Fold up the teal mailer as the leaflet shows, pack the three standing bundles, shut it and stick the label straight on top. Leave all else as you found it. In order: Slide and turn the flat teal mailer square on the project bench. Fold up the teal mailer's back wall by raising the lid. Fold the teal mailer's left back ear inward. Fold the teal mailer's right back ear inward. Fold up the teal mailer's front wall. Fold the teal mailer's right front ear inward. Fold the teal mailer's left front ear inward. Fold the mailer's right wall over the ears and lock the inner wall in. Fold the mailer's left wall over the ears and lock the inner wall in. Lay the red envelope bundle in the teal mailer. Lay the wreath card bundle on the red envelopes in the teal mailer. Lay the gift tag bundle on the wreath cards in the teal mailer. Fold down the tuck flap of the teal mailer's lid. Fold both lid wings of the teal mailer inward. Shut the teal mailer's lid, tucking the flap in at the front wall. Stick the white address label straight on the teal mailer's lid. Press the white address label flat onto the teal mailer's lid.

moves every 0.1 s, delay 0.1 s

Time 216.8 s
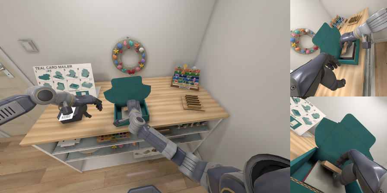C542 R474633369488582556482443580023t514525624i524563625m507562626r490542556l478541551e551630281 L430609338503600504437505423044t515483624i521424625m504424625r488423622l472421609e374548250

R501503503486500497500t501481500i500520500m499520500r500500504l500500503
R501504504486500497500t500488500r500500504l500500503
R500504503488500497500m500504500r500500502l500500502
R500504501489500498500t499500500r500500502
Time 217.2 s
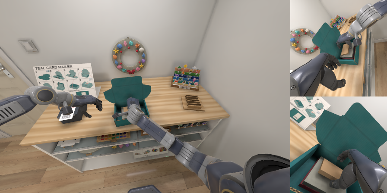C542 R474635370492592537480462590074t515501624i524589625m506590626r490541563l478540557e548625290 L430609338503600504437505423044t515483624i521424625m504424625r488423622l472421609e374548249

R501503500489500498500t500503500
R501503499491500498500t500504500r500500501l501500501
R501503498493500498500r500499501
R502500497494500499500
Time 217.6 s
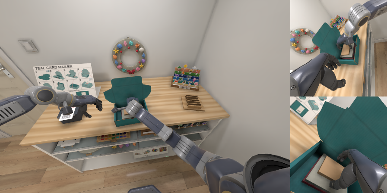C542 R474638370496597522479478595073t515502624i524590625m507590625r490541565l478540558e546621295 L431609338503600504437505423044t515483624i521424625m504424625r488423622l472421609e374548249

R504489491498500500500r500499501l500499501
R507477485502500501500
R515471484
R523469488
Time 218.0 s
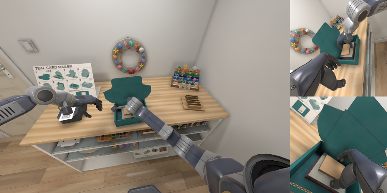C542 R475633366496598519478481596072t515503624i524590625m507590625r490540566l478539559e546621295 L431609338503600504437505423044t515483624i521424625m504424625r488423622l472421609e374548249

R527469491e511496506
R528471493499500499500e511494507
R518482496
R507493498
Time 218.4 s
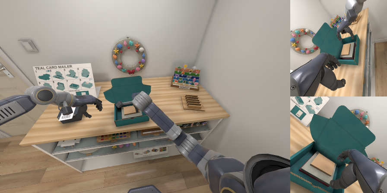C542 R486620362496598519478481596072t515503624i524590625m507590625r490540566l478539560e550620296 L430609338503600504437505423044t515483624i521424625m504424625r488423622l472421609e374548249

R501499499
hold
hold
hold
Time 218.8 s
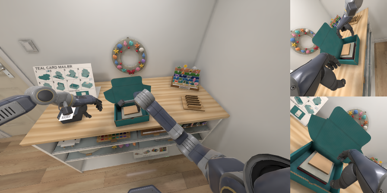C542 R487619362497598518478481596072t515503624i524590625m507590625r490540566l478539560e551620297 L430609338503600504437505423044t515483624i521424625m504424625r488423622l472421609e374548249

hold
R501500499
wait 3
Lt504498500i500496500m500499500
Lt529483498i501481499m500487503r499495500l500499500
Lt549461486i503458491m500461500r499483501l497491499
Lt548442468i505443476m501440488r496452491l492475492
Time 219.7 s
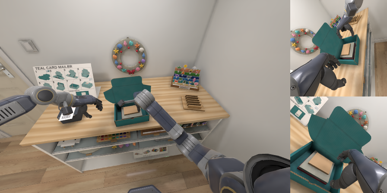C542 R487619362497598518478481596072t515503624i524590625m507590625r490540566l478539560e551620297 L430609338503600504437505423045t523480625i521418625m503420626r488422622l472421609e374548249

Lt520435456i504454474m501441476r496447484l490465483
Lt492446460i502479485m501463478r497459481l491466478
Lt487470477i501492492m500484487l495481485
Lt493490492i501496496m500494494r499490491l498492491
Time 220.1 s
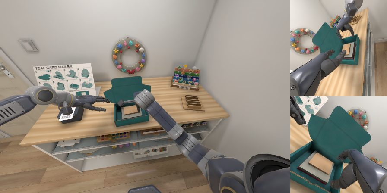C542 R487619362497598518478481596072t515503624i524590625m507590625r490540566l478539560e551620297 L430609338503600504437505423037t569409582i526360601m504352608r483367609l462386594e374548249

Lt494497500r499493492
R507497497499496500500 L504492504500501496500l500498498
R520493495499488500500 L509478512499503490500i500500499l500499499
R529490494499483499500 L513468517498504485500r500499499
